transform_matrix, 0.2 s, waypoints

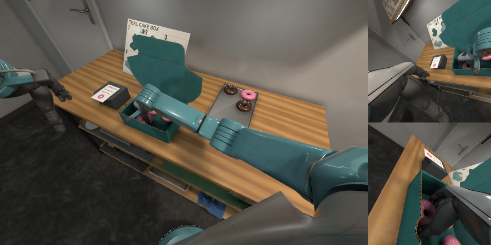R 632 -23 25, 0 0 -100, 98 20 0, 67, tips 15 5 125, 21 88 126, 4 86 125. L 500 158 273, 0 0 -100, -100 0 0, 96, tips 15 12 123, 21 -106 124, 4 -106 125. Base. Camera 155 -28 536, 59 -24 -77, -37 -93 0
right matrix: -0.198 0.980 0.003 0.632 0.980 0.198 -0.001 -0.023 -0.002 0.003 -1.000 0.025; gripper: 0.067; thumb: 0.015 0.005 0.125; index: 0.021 0.088 0.126; middle: 0.004 0.086 0.125
left matrix: 0.000 -1.000 -0.001 0.500 -1.000 0.000 0.000 0.158 0.000 0.001 -1.000 0.273; gripper: 0.096; thumb: 0.015 0.012 0.123; index: 0.021 -0.106 0.124; middle: 0.004 -0.106 0.125
base: 0.000 0.000 0.000

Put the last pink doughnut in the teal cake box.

right matrix: -0.197 0.980 0.003 0.629 0.980 0.197 -0.001 -0.024 -0.002 0.003 -1.000 0.035; gripper: 0.092; thumb: 0.015 -0.009 0.125; index: 0.021 0.101 0.126; middle: 0.004 0.102 0.125
